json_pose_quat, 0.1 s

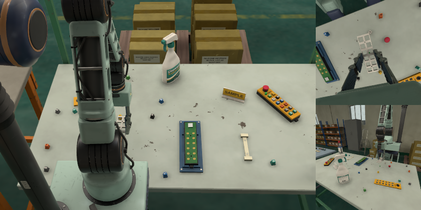R 316 12 98, -14 2 -99, 5 100 1, 41. Base. Camera -488 -180 1085, 68 4 -73, 3 -100 -3
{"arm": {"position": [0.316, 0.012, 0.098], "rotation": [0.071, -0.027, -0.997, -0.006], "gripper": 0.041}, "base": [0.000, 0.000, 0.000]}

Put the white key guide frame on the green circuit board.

{"arm": {"position": [0.313, -0.040, 0.098], "rotation": [0.071, -0.023, -0.997, -0.001], "gripper": 0.036}}
